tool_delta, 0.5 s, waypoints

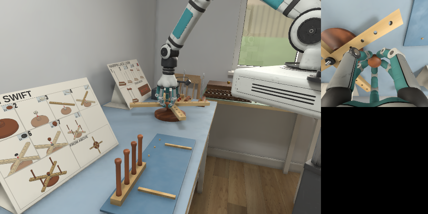R 45 312 1029, 0 100 0, -96 0 -29, 28, tips 0 -22 146, 21 -7 146, 13 18 146, -13 17 146, -21 -7 146. Camera 428, 1 31 95, 100 -4 0

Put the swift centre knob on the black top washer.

R408451479500500447485t500513493i485505492m491484490r510487491l518504491
